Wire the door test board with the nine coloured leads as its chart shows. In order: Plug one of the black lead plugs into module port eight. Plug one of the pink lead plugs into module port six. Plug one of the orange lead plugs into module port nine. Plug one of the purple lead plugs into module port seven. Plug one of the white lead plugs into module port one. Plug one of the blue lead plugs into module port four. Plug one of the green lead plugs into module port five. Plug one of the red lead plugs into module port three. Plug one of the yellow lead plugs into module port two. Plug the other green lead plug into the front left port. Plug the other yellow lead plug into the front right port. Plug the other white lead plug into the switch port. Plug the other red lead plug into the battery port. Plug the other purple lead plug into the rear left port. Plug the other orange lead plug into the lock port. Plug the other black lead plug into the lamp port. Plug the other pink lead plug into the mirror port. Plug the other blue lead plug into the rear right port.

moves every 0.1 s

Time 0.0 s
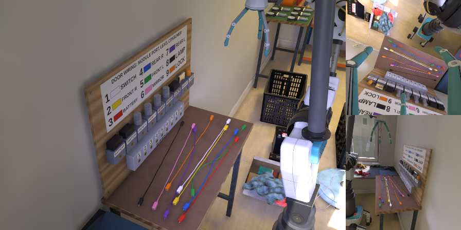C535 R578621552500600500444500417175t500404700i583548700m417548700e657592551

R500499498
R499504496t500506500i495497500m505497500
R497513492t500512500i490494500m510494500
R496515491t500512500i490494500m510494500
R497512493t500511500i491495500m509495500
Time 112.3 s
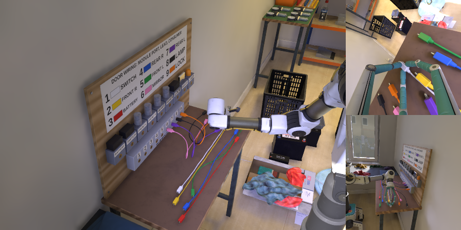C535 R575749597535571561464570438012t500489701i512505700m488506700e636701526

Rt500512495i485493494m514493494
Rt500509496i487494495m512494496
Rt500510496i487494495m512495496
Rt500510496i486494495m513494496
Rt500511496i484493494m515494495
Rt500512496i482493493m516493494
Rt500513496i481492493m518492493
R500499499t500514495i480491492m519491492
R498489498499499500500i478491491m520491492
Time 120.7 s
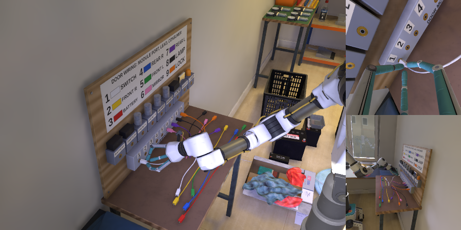C535 R476729498431563536555578470014t500494697i514510699m487512698e606695512

Rt500491502i500499501m499498501
Rt500493501i499498500m501497500
Rt500496501m501497500
R500498499i500499500
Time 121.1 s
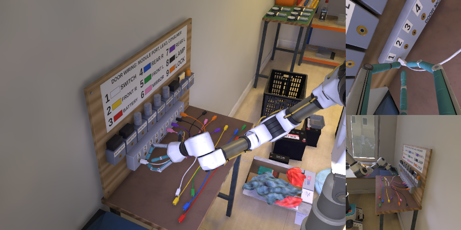C535 R477729497432563536556577470020t500484700i514509699m486508699e606696511

Ri500499500
hold
hold
R500498499
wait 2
R500499501500500499500t500505500i496497500m504498500
R500500502
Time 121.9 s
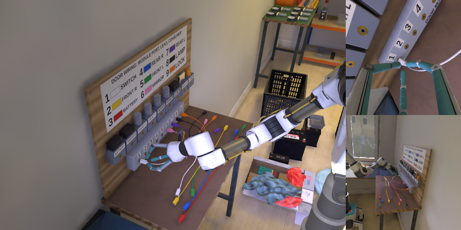C535 R476728497432564536556577470018t500485700i513508699m487508699e606695511

R499501503t500506500i496498500m504498500
R498503502t500505500i496498500m504498500
R498504501t500505500i496498500m504498500
R497505500t500505500i496498500m504497500
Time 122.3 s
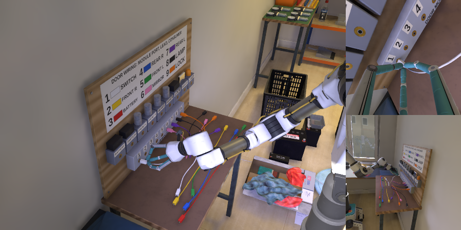C535 R476730499432564536557577470003t500493700i507504699m493504699e605695512

R497505500500499500500t500505500i496498500m504497500
R497504500i496497500m504497500
R497503501t500503499i497498499m503498499
R497502501t500507497i493496497m507496497
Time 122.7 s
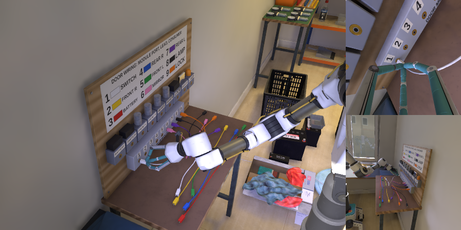C535 R475731499432564536557577470000t500495700i506504700m494504700e605695512

R497500501t500520491i477486488m523487488
R495499501t500533483i461477475m538476476
R494498502t500540477i453471465m546470466
R493497502t500538478i453471466
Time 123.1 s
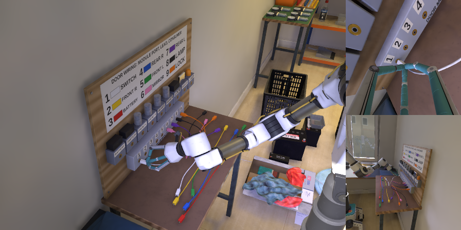C535 R474731499432565535557576470000t500500698i504505699m498506699e605695512

R492496503m545470467
R491496503t500535480m545469467
R490495504t500535481
R489495504
